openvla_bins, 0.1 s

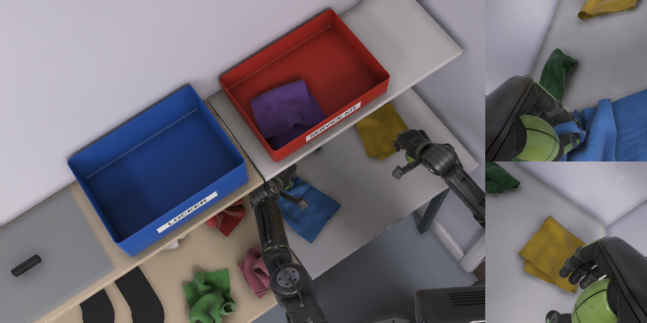R 455 -15 1921, 10 37 92, -38 -84 38, 43, tips 15 18 124, 21 76 126, 4 75 126, -12 76 121, -28 78 109. L 134 59 2005, 13 31 94, -38 89 -24, 0, tips 16 -38 124, 22 -53 126, 4 -51 126, -13 -47 121, -28 -49 110. Base. Camera 1932, -10 -37 -92

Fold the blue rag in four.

128 128 128 128 128 128 114 128 128 128 128 128 128 128 128 128 128 128 128 128 128 128 128 128 128 127 129 126 0 128 128 128 128 128 128 128 128 128 128 128 128 128 128 128 128 128 128
